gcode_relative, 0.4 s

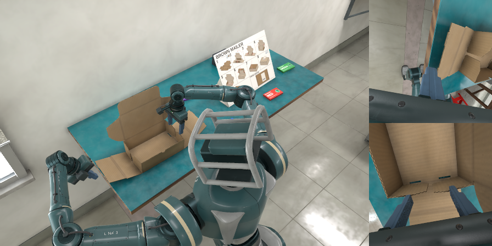R 498 -130 87, 0 7 -100, 100 2 0, 72. L 490 306 84, -2 -49 -87, -4 -87 49, 0. Base. Camera -300 463 1128, 54 -44 -71, -63 -78 0

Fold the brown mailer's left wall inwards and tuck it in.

T1 G91 G1 X0.0 Y0.0 Z0.0 A0.0 B0.0 C0.0 S72.4
T2 G91 G1 X-0.3 Y-41.6 Z-42.1 A-0.3 B0.1 C1.3 S15.0
